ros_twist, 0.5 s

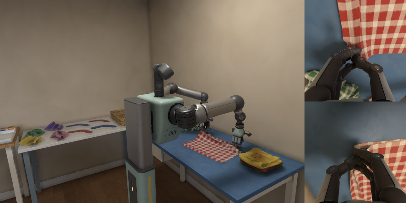R 654 -166 882, -3 -1 -100, -100 -6 3, 0, tips 0 -1 140, 23 -1 142, 0 15 147, -23 0 141. L 627 165 922, 0 0 -100, -100 4 0, 0, tips 0 0 141, 23 6 142, 0 -13 148, -23 3 142. Base. Camera -630 -1045 1559, 51 84 -21, 85 -53 -5

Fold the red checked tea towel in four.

right_twist: {linear: {x: -0.051, y: -0.009, z: 0.070}, angular: {x: 0.00, y: -0.06, z: -0.10}}
right_gripper: {position: 0.000}
right_thumb: {thumb_x: 0.000, thumb_y: 0.002, thumb_z: 0.001}
right_index: {index_x: 0.000, index_y: 0.000, index_z: 0.000}
right_middle: {middle_x: 0.000, middle_y: -0.004, middle_z: 0.000}
right_ring: {ring_x: 0.000, ring_y: -0.002, ring_z: 0.001}
left_twist: {linear: {x: -0.001, y: -0.001, z: 0.001}, angular: {x: 0.00, y: 0.00, z: 0.00}}
left_gripper: {position: 0.000}
left_thumb: {thumb_x: 0.000, thumb_y: 0.000, thumb_z: 0.000}
left_index: {index_x: 0.000, index_y: 0.000, index_z: 0.000}
left_middle: {middle_x: 0.000, middle_y: 0.000, middle_z: 0.000}
left_ring: {ring_x: 0.000, ring_y: 0.000, ring_z: 0.000}
cmd_vel: {linear: {x: 0.000, y: 0.000}, angular: {z: 0.000}}
